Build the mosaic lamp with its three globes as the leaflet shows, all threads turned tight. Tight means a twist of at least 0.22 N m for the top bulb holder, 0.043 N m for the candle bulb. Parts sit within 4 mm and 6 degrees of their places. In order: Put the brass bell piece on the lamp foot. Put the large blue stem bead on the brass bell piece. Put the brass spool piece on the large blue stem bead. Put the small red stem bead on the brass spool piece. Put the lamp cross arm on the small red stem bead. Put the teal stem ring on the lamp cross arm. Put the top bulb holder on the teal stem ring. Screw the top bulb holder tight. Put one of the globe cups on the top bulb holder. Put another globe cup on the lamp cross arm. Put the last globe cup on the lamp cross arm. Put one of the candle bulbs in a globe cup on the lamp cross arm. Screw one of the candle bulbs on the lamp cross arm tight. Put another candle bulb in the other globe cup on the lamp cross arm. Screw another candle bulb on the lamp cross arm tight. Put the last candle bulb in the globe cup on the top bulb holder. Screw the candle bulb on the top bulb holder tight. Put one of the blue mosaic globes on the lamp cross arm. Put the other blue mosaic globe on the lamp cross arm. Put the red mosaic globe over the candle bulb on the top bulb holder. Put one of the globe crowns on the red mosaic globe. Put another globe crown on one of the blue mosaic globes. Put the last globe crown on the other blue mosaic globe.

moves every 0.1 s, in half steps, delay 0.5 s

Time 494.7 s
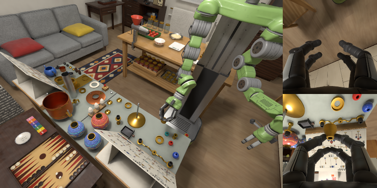C546 R545665366453578458566499425014t518486647i518517646m482505643r482494643e595653456 L677675333500600500592500539042t518529646i518471647m482471647r482529647e685627408

R423496553
R448498537
R475500518
R493498507
R502498502500500500500
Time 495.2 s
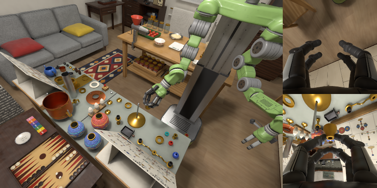C546 R521656381444578472544499410014t518486647i518517646m482505643r482494643e587651454 L677675333500600500592500539042t518529646i518471647m482471647r482529647e685627408

hold
R502500502
R502510500
R502522498
R502532500
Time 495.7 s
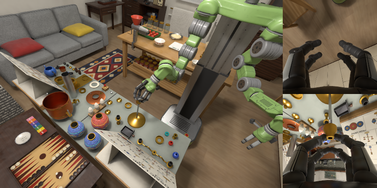C546 R508656389443578473543500410014t518486647i518517646m482505643r482494643e583651456 L677675333500600500592500539042t518529646i518471647m482471647r482529647e685627408

R502538502
R502546502
R502554502
R502560502
R502562502
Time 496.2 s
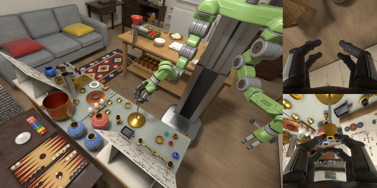C546 R508658389443578473543500410014t518486647i518517646m482505643r482494643e584651457 L677675333500600500592500539042t518529646i518471647m482471647r482529647e685627408

R502560502
R502560502
R502562502
R502560502
R502560502
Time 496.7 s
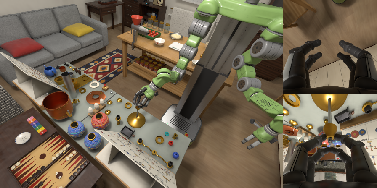C546 R508673389443578474543500410014t518486647i518517646m482505643r482494643e588654462 L677675333500600500592500539042t518529646i518471647m482471647r482529647e685627408

R502556500
R502548502
R502538502
R502528502
R500520502
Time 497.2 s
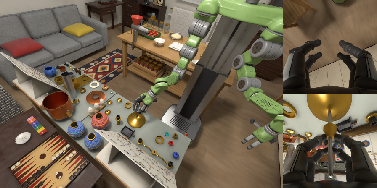C546 R508688389443578474543500409014t518486647i518517646m482505643r482494643e590656465 L677675333500600500592500539042t518529646i518471647m482471647r482529647e685627408

R500510502
R502502502
hold
hold
hold
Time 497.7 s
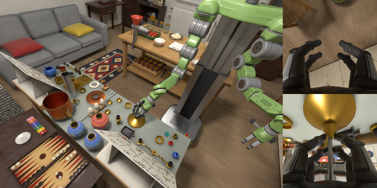C546 R509700389443578473543500410014t518486647i518517646m482505643r482494643e591656467 L677675333500600500592500539042t518529646i518471647m482471647r482529647e685627408

hold
Rt500508497i500487495m500493497r500507497
Rt501500500i500499500m500499500r500501500
Rt500499500i500501500m500501500r500499500
R502496502i500499500m500500499r500500499
R509488505i500500499m500500499r500500499
